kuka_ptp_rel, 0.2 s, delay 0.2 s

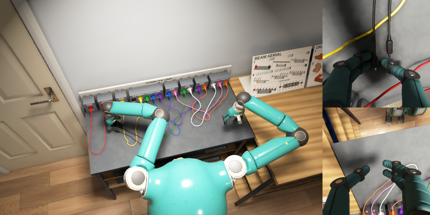R joints 121 104 -82 125 112 -92 -42, 382 -327 143, -1 1 -100, 0 100 1, 27, tips 0 -22 145, 12 22 147, -12 22 147. L joints 130 -4 119 106 -92 -78 -109, 491 363 18, 6 1 -100, -82 57 -4, 20, tips 0 19 145, 12 -18 147, -12 -19 147. Torso joints 410. Base. Camera -244 175 1384, 52 -8 -85, -11 -99 2

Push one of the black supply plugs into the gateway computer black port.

R: GRIP(27.2)
L: PTP_REL {A1 -0.14, A2 -0.14, A3 0.01, A4 -0.22, A5 0.00, A6 0.11, A7 -0.19}
L: GRIP(0.0)
L: SET_thumb({thumb_x 0.0, thumb_y -2.3, thumb_z 0.0})
L: SET_index({index_x 0.0, index_y 3.0, index_z 0.1})
L: SET_middle({middle_x 0.0, middle_y 2.6, middle_z 0.5})
